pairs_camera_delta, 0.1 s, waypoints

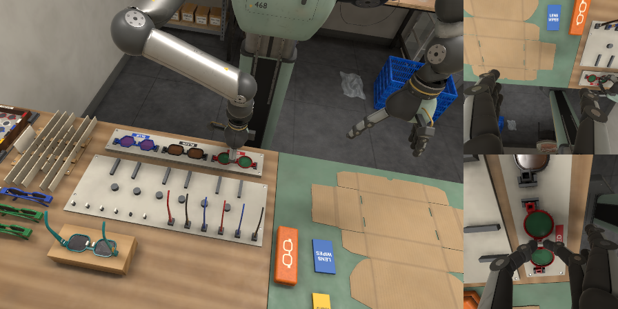R 6 3 985, -8 61 79, 17 -77 61, 7, tips 0 -14 145, 23 78 145, 0 11 146, -23 77 145. L 362 -37 683, -8 61 79, -98 -17 4, 126, tips 0 76 145, 23 -74 147, 0 -74 147, -23 -74 147. Base. Camera 815, 8 -61 -79

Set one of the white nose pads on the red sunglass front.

R: position x=+1 y=+1 z=-2 rotation rx=+0.0 ry=-0.1 rz=-0.4 grip=-7 thumb thumb_x=+0 thumb_y=+7 thumb_z=-3 index index_x=+0 index_y=+1 index_z=-1 middle middle_x=+0 middle_y=-12 middle_z=-5 ring ring_x=+0 ring_y=+0 ring_z=+0 | L: position x=+0 y=+0 z=+0 rotation rx=-0.1 ry=+0.0 rz=+0.0 | base forward=+0 left=+0 turn_left=+0.0
